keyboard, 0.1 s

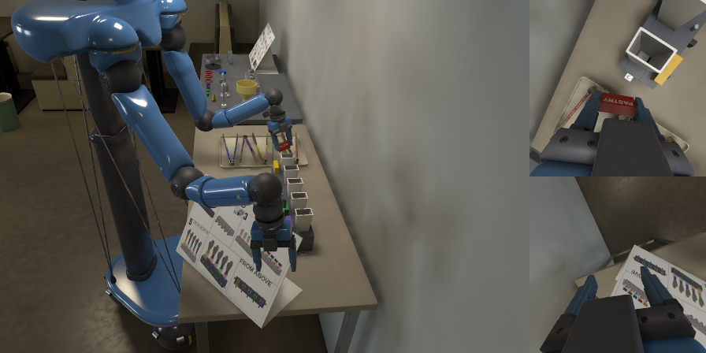R 58 736 642, 16 98 -15, -98 17 12, 79. L 117 845 1425, 24 97 -10, -87 17 -46, 57. Base. Camera 992, 2 58 81, 100 -4 0

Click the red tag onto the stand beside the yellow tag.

L> a10 r1 s7 i1 e4 l1 x10
